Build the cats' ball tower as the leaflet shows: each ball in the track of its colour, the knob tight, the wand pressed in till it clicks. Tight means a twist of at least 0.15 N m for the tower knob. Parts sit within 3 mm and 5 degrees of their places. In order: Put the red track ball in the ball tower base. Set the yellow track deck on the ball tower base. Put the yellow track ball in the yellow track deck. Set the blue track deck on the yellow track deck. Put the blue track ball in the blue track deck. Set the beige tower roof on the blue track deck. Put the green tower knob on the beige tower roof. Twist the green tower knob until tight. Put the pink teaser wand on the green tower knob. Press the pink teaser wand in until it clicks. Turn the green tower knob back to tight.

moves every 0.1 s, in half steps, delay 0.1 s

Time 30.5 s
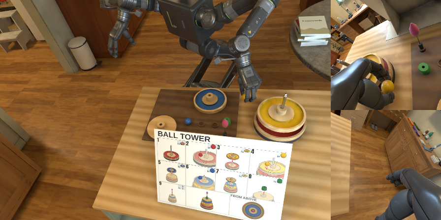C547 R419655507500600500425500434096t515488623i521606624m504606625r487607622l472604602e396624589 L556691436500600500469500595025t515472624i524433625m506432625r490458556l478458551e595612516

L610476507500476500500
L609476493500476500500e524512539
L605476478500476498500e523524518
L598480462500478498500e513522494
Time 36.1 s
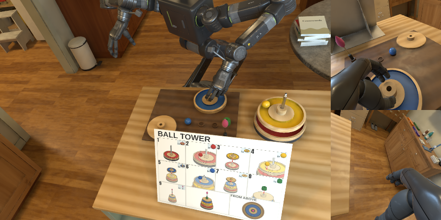C547 R419655507500600500425500434096t515488623i521606624m504606625r487607622l472604602e396624589 L516704458461591515536500593041t515481624i524425625m506426625r490460566l479461560e605634514

L500520502t500495500
L500512502t500496500i500505500m500505500
L500506502t500496500i500505500m500505500
Lt500501500i500505500m501500500
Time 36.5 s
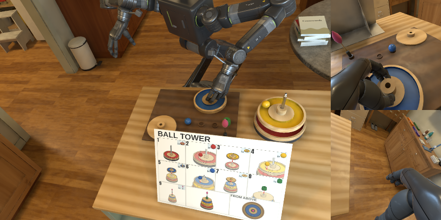C547 R419655507500600500425500434096t515488623i521606624m504606625r487607622l472604602e396624589 L516708458461591515536500593030t515476625i524431626m506431625r490460566l479461560e605635512

Lt501489497i499505498m500505498r500500499l500500499
Lt502476493i498510497m500510496r500500497l500500497
Lt503471490i498513496m499513495l501500497
Lr500500497
L500488502t504471490i498515496m500515495r500500497l501499497
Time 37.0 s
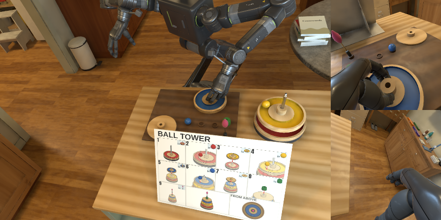C547 R419655507500600500425500434096t515488623i521606624m504606625r487607622l472604602e396624589 L516708458461591515536500593027t514474624i524432625m506432625r490460563l479461557e605635512

L500470500t504471490r500500497
L507442495500498500500t504469489i497516495m500516494r500500497l500500498
L521418487498492500500t505468488i497517495m499516493r500500497l500500498e509478540
L538402478498484500500l500500498e513482551
